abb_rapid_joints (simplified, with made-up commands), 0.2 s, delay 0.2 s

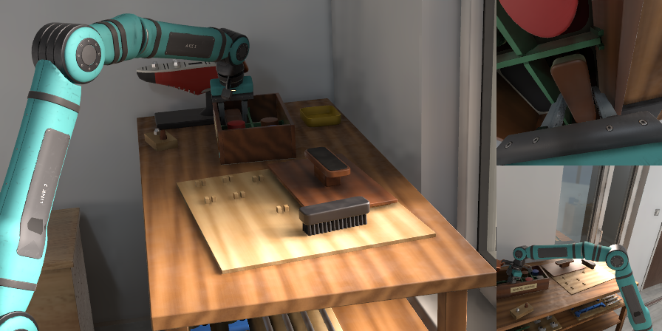R joints -17 25 79 13 62 -45, 899 305 848, 17 26 -95, -85 53 0, 48. Base. Camera -363 -1482 1472, 56 76 -33, 79 -61 -7
MoveAbsJ [-17.2,25.0,79.5,12.9,61.9,-45.5], v10, fine, tool0;
g_MoveTo 48.3;
Set_base [0.0,0.0,0.0];

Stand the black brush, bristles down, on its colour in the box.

MoveAbsJ [-17.2,24.6,78.2,12.6,63.5,-45.1], v30, fine, tool0;
Set_base [0.0,-0.1,0.0];
